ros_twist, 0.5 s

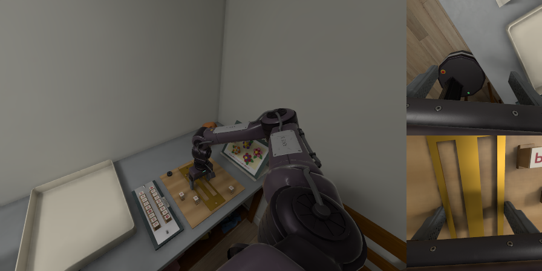R 454 -432 21, 3 4 -100, 23 97 5, 90. L 444 266 292, 0 0 -100, 67 -75 0, 110. Base. Camera 114 -67 668, 54 -61 -58, -75 -66 0

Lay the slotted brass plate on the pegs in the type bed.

right_twist: {linear: {x: -0.001, y: 0.003, z: 0.025}, angular: {x: -0.01, y: 0.01, z: 0.00}}
right_gripper: {position: 0.080}
left_twist: {linear: {x: 0.000, y: -0.001, z: 0.000}, angular: {x: 0.00, y: 0.00, z: 0.00}}
left_gripper: {position: 0.110}
cmd_vel: {linear: {x: 0.000, y: 0.000}, angular: {z: 0.000}}
